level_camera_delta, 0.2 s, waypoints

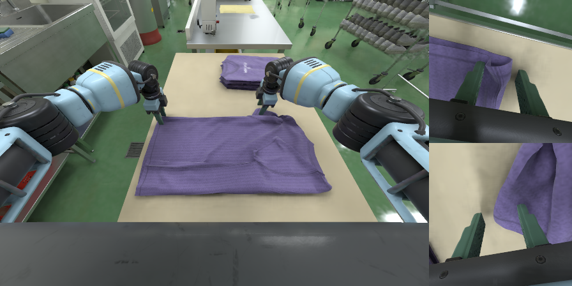R 219 469 532, -1 98 20, 1 20 -98, 44. L -237 475 471, 1 100 -1, 0 1 100, 42. Base. Head 0 55. Camera 1289, 0 82 57, 100 0 0

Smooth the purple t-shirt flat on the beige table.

R500504501500500500493 L500504501500500500494 B500500500
